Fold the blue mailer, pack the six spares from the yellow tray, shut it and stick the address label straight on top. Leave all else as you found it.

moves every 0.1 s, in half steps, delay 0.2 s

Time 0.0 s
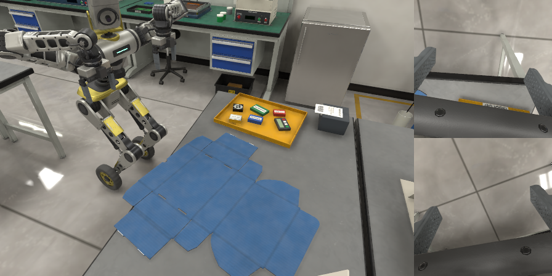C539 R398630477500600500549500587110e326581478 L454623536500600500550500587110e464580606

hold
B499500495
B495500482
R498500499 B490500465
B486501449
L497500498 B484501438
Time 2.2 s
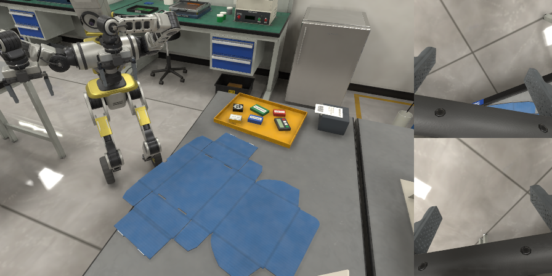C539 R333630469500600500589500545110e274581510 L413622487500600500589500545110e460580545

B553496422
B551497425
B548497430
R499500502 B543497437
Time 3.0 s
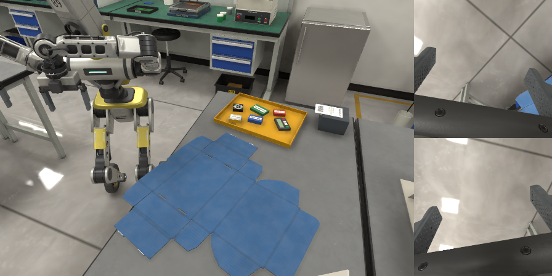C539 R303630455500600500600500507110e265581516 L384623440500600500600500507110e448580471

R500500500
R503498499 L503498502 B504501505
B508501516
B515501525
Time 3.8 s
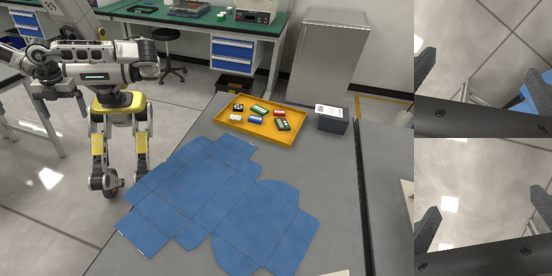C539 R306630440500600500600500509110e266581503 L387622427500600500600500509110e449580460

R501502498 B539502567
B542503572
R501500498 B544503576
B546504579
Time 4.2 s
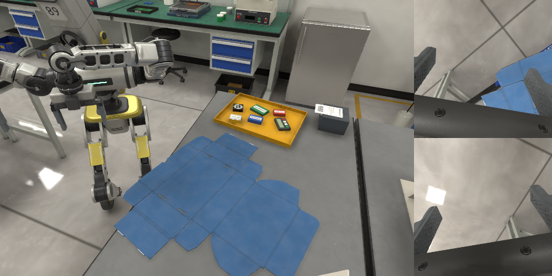C539 R327630412500600500596500527110e275581468 L409623415500600500596500527110e463580458

B547504582
B548504583
R502500501 B547503582
B546503579
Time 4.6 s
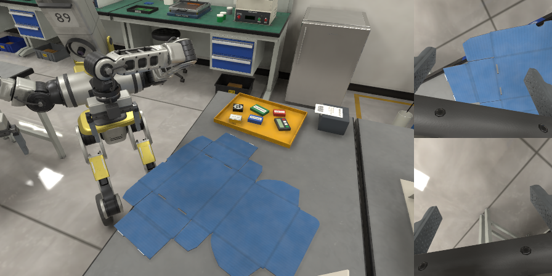C539 R360630382500600500587500549110e296580426 L439623405500600500587500549110e481580460

B544503576
B541503571
B538502566
B534502559
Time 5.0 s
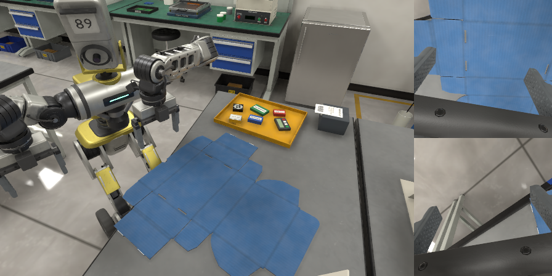C539 R398630362500600500573500568110e326580389 L470623402500600500573500568110e498580466

B530502551
R497500501 B525501543
B519500534
B513500524
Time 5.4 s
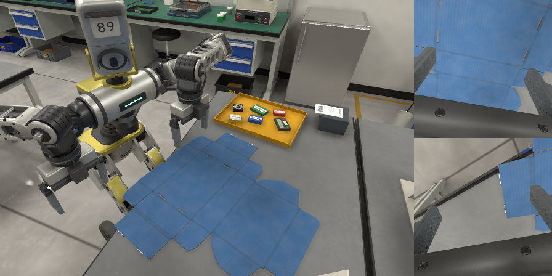C539 R428630354500600500561500579110e355580367 L492623405500600500561500579110e510581473

L498498499 B508500513
R497498501
hold
hold
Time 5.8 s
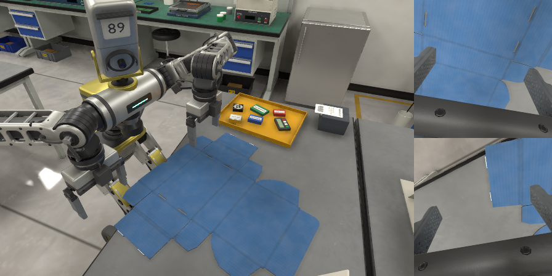C539 R439630352500600500556500583110e367581359 L500623407500600500556500583110e515581476

L500500500
hold
hold
hold
hold
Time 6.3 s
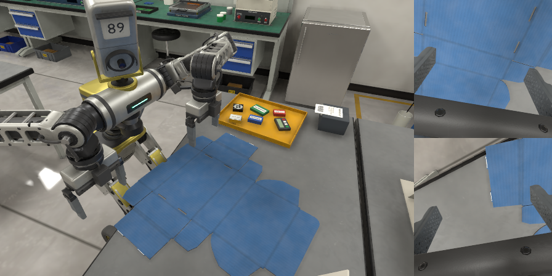C539 R439630352500600500556500583110e367581359 L500622407500600500556500583110e515580476

R497500498500502500500
R492500495501504498500
R488502493502506497500
R486502489502508497500e482512503
R482504487505510496500e479514503
R478504486506512494500e475520503
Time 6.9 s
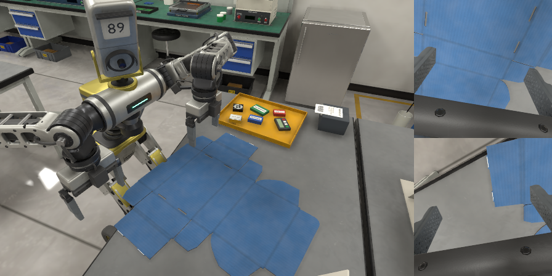C539 R437630351501600501558499581110e365583358 L500622406500600500556500583110e515580476

R476508485508514495500e472528499
R475510487509514494500e472534499
R477512488510514492500e473538497
R479516489511514493500
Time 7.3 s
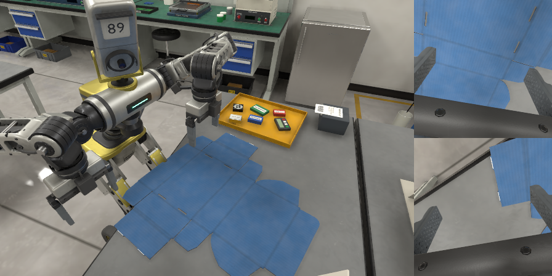C539 R433631348505600505565493576110e360587359 L500622406500600500556500583110e515581476

R482520491511512493500
R487524494513510494500
R493526500513508494500e489554488
R498528503516506493500e493562484
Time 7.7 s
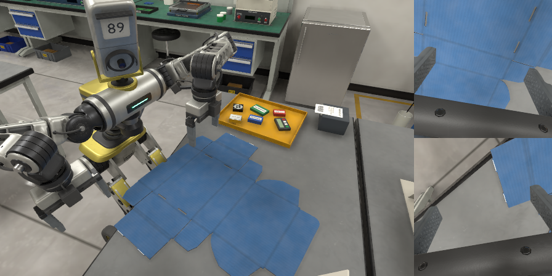C539 R428634345512599512571483568110e354597358 L500622406500600500556500583110e515580476

R506530506516504493500e502560482
R512528507515502495500e510556480
R519526512513498499500e519552477
R525524516512494500500e529544473
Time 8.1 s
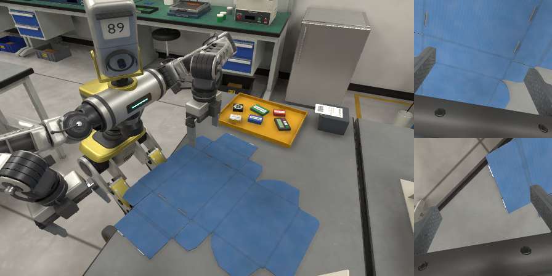C539 R428640346518596522573472562110e353608355 L500622406500600500556500583110e515580476

R530522519510492499500e533538474
R534518521507490500500e539534475
R536514522505488503500e545528474 Le500500500
R538508522501486506500e550520473
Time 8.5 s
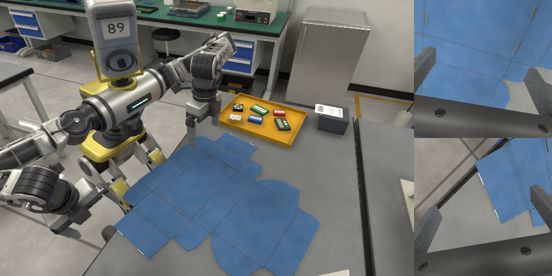C539 R433645349518593531571466562110e358618350 L500622406500600500556500583110e515581476

R540504523498484506500e556508474 Le500502500
R538502522496486507500e555500476
R530498519493488507500e549492482 Le500502500
R529494518492486509500e550484484 Le500500500
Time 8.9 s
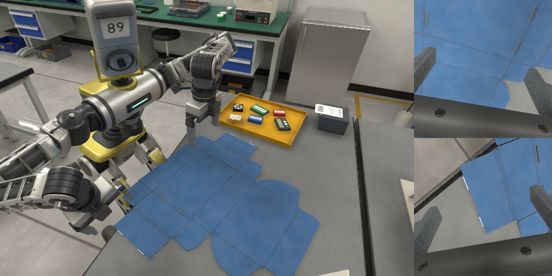C539 R440647353513593535566466567110e368622345 L500622406500600500556500583110e515580476

R526492514489488510500e548478488
R524492510486490510500e541474491
R518490509485492509500e538474493
R515488507485492509500e534474495
